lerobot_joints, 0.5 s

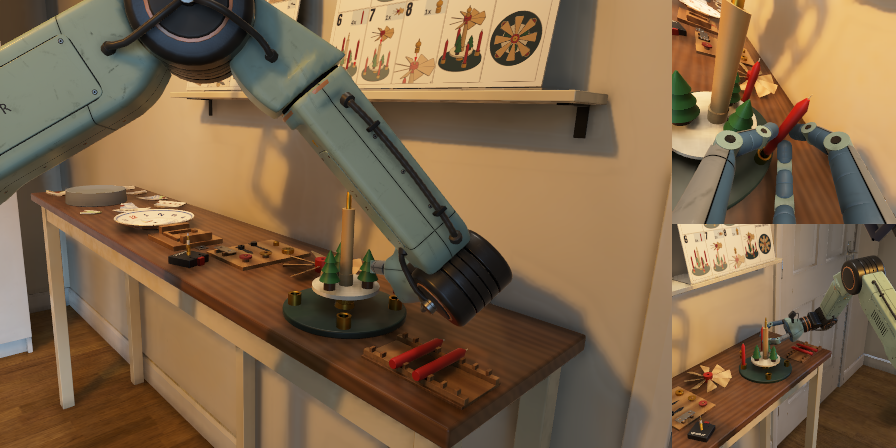R joints 38 40 89 87 82 -47, 569 -161 81, 63 73 -27, 75 -66 -3, 13, tips 0 -16 147, 12 8 146, -11 7 146. Torso joints 124. Base. Camera -22 -582 305, 71 67 -22, 69 -72 4
{"j1.pos": 38.0, "j2.pos": 40.1, "j3.pos": 89.5, "j4.pos": 87.0, "j5.pos": 81.9, "j6.pos": -46.7, "grip.pos": 9, "thumb_x.pos": 0.0, "thumb_y.pos": -15.7, "thumb_z.pos": 147.3, "index_x.pos": 12.2, "index_y.pos": 8.1, "index_z.pos": 146.4, "middle_x.pos": -11.2, "middle_y.pos": 7.4, "middle_z.pos": 146.0, "t1.pos": 124.4, "forward.pos": 0.0, "left.pos": 0.0, "turn_left.pos": 0.0}

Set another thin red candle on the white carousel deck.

{"j1.pos": 37.9, "j2.pos": 41.4, "j3.pos": 89.7, "j4.pos": 87.6, "j5.pos": 82.1, "j6.pos": -48.4, "grip.pos": 0, "thumb_x.pos": 0.0, "thumb_y.pos": -9.7, "thumb_z.pos": 144.8, "index_x.pos": 10.9, "index_y.pos": 3.0, "index_z.pos": 145.0, "middle_x.pos": -11.2, "middle_y.pos": 3.6, "middle_z.pos": 145.3, "t1.pos": 124.4, "forward.pos": -0.1, "left.pos": 0.1, "turn_left.pos": 0.0}
